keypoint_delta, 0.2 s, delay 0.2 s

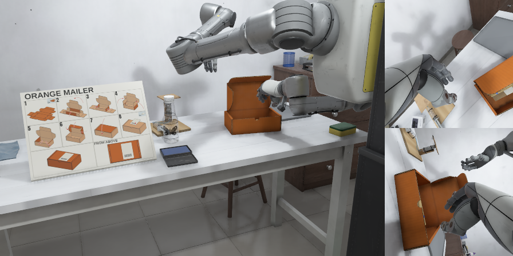R 305 375 1403, 17 68 71, -73 -39 56, 32, tips 15 27 134, 25 75 135, 7 75 135, -11 75 132. L 87 246 1523, 5 95 -30, 11 -31 -94, 31, tips 15 -27 134, 25 -74 135, 7 -75 135, -11 -75 131. Base. Camera 1263, -1 32 95, 100 3 0

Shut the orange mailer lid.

R514514492508460539484466522t500500500i500500500m500500500 L542500513501496491498502498t500501500i500500500m500500500r500500500 B500500500
